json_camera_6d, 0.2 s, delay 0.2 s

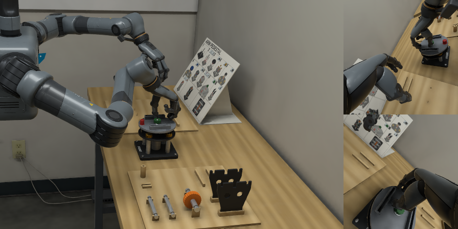R -28 5 1865, -6 92 39, 93 -9 36, 34, tips 20 20 124, 26 70 125, 6 70 125, -13 41 67. L -81 -150 2011, -7 92 39, -90 -23 38, 75, tips 17 -1 123, 28 -92 125, 6 -92 124, -13 -40 67. Base. Camera 1723, 6 -92 -39
{"right": {"position": [-0.028, 0.005, 1.865], "rotation": [-0.369, -0.383, 0.847, 0.927, -0.091, 0.363], "gripper": 0.034, "thumb": [0.020, 0.020, 0.124], "index": [0.026, 0.070, 0.125], "middle": [0.006, 0.070, 0.125], "ring": [-0.013, 0.041, 0.067]}, "left": {"position": [-0.081, -0.150, 2.011], "rotation": [-0.439, 0.321, -0.839, -0.896, -0.229, 0.381], "gripper": 0.075, "thumb": [0.017, -0.001, 0.123], "index": [0.028, -0.092, 0.125], "middle": [0.006, -0.092, 0.124], "ring": [-0.013, -0.040, 0.067]}, "base": [0.000, 0.000, 0.000]}

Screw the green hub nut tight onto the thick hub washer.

{"right": {"position": [-0.004, 0.009, 1.860], "rotation": [-0.368, -0.383, 0.847, 0.928, -0.093, 0.361], "gripper": 0.029, "thumb": [0.017, 0.025, 0.123], "index": [0.025, 0.070, 0.125], "middle": [0.006, 0.070, 0.125], "ring": [-0.013, 0.041, 0.066]}, "left": {"position": [-0.080, -0.148, 2.010], "rotation": [-0.439, 0.321, -0.839, -0.896, -0.230, 0.381], "gripper": 0.076, "thumb": [0.017, -0.001, 0.123], "index": [0.027, -0.093, 0.125], "middle": [0.006, -0.093, 0.124], "ring": [-0.013, -0.040, 0.067]}, "base": [0.000, 0.000, -0.001]}
